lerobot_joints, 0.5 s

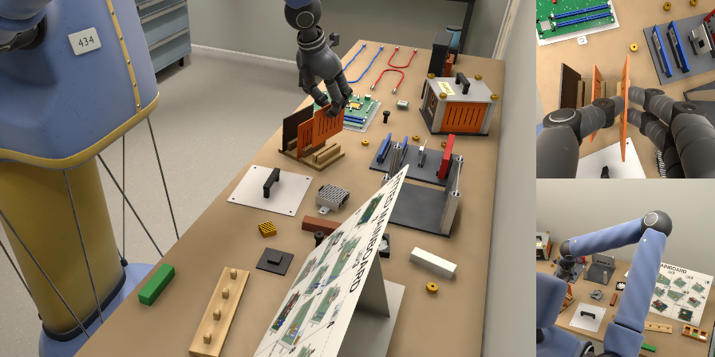R joints 119 5 -113 118 -46 -2 -134, 603 242 162, 20 33 -92, 92 -39 6, 0, tips 0 -11 176, 15 10 178, -15 9 178. Torso joints 648. Base. Camera 837 -772 662, -30 76 -57, 93 37 1
{"j1.pos": 119.0, "j2.pos": 5.1, "j3.pos": -113.0, "j4.pos": 118.0, "j5.pos": -45.6, "j6.pos": -2.3, "j7.pos": -134.5, "grip.pos": 0, "thumb_x.pos": 0.0, "thumb_y.pos": -11.3, "thumb_z.pos": 176.2, "index_x.pos": 15.2, "index_y.pos": 9.6, "index_z.pos": 177.6, "middle_x.pos": -15.2, "middle_y.pos": 8.9, "middle_z.pos": 178.1, "t1.pos": 648.3, "forward.pos": 0.0, "left.pos": 0.0, "turn_left.pos": 0.0}

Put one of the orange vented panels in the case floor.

{"j1.pos": 121.9, "j2.pos": 7.2, "j3.pos": -112.7, "j4.pos": 115.3, "j5.pos": -49.6, "j6.pos": 2.9, "j7.pos": -126.1, "grip.pos": 0, "thumb_x.pos": 0.0, "thumb_y.pos": -1.1, "thumb_z.pos": 171.7, "index_x.pos": 15.2, "index_y.pos": 2.9, "index_z.pos": 174.8, "middle_x.pos": -15.2, "middle_y.pos": 0.3, "middle_z.pos": 174.8, "t1.pos": 648.4, "forward.pos": 0.0, "left.pos": 0.0, "turn_left.pos": 0.0}
